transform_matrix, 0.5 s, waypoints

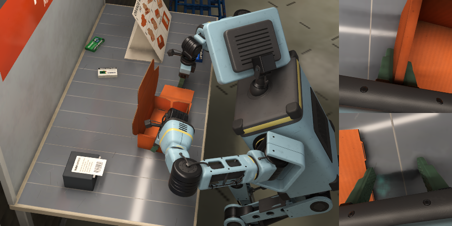R 475 -326 814, 17 0 -99, 5 -100 1, 71. L 518 115 819, 38 -5 -93, -9 -100 1, 9. Base. Camera 338 1303 2213, 8 -71 -70, -98 -17 6
right matrix: 0.985 0.049 0.166 0.475 0.050 -0.999 -0.004 -0.326 0.166 0.012 -0.986 0.814; gripper: 0.071
left matrix: 0.922 -0.094 0.376 0.518 -0.083 -0.995 -0.047 0.115 0.379 0.012 -0.925 0.819; gripper: 0.009
base: 0.000 0.000 0.000

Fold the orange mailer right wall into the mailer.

right matrix: 0.906 -0.133 0.403 0.465 -0.118 -0.991 -0.061 -0.317 0.407 0.008 -0.913 0.832; gripper: 0.072
left matrix: 0.909 -0.096 0.406 0.520 -0.082 -0.995 -0.054 0.115 0.409 0.016 -0.912 0.813; gripper: 0.006
